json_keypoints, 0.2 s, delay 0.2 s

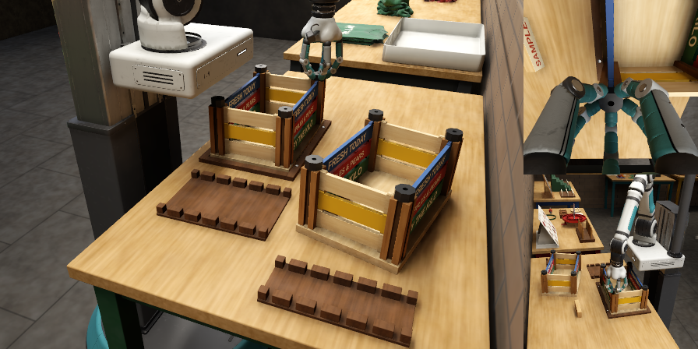R 320 298 162, 0 -1 -100, -58 82 -1, 25, tips 0 -20 146, 19 -6 146, 13 17 146, -11 17 146, -19 -7 146. Base. Camera 630 -880 558, -32 80 -51, 93 38 0
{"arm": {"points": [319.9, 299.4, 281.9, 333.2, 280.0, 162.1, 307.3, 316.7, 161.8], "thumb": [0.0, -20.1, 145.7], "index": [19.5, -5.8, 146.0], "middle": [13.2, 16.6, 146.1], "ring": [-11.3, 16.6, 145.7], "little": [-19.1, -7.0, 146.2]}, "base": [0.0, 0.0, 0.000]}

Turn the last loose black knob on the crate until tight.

{"arm": {"points": [319.2, 299.4, 283.1, 316.5, 284.0, 163.2, 324.0, 313.3, 163.1], "thumb": [0.0, 1.3, 133.0], "index": [-10.8, 3.1, 124.7], "middle": [-6.8, -8.5, 124.6], "ring": [5.3, -8.0, 125.3], "little": [11.5, 3.8, 124.5]}, "base": [-0.2, -0.3, 0.000]}
